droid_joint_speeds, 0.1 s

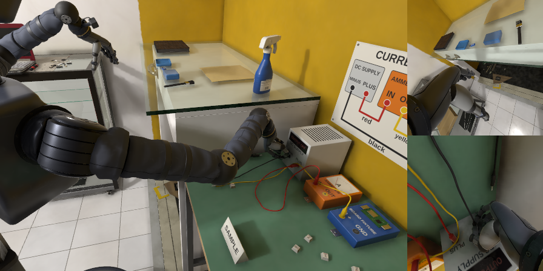R joints 57 41 -42 53 30 -69 -69, 672 -563 49, 13 -87 -48, 53 47 -70, 2, tips 17 35 106, 20 58 110, 7 45 62, -10 43 56, -22 42 51. L joints 100 49 -68 108 74 -97 55, 538 206 338, 0 0 -100, -100 0 0, 96, tips 15 12 123, 21 -106 124, 4 -106 125, -13 -107 122, -28 -104 102. Torso joints 703. Camera -150 -615 599, 76 39 -52, 47 -88 2

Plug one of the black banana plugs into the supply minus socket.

[0.00, -0.01, 0.00, -0.01, 0.00, 0.00, 0.00, 0.92, 0.002, -0.019, 0.006, -0.003, 0.017, -0.001, 0.000, 0.000, 0.000, 0.000, 0.000, 0.000, 0.000, 0.000, 0.000, 0.00, -0.01, 0.00, 0.00, 0.00, 0.00, 0.00, 0.00, 0.000, 0.000, 0.000, 0.000, 0.000, 0.000, 0.000, 0.000, 0.000, 0.000, 0.000, 0.000, 0.000, 0.000, 0.000, 0.000]
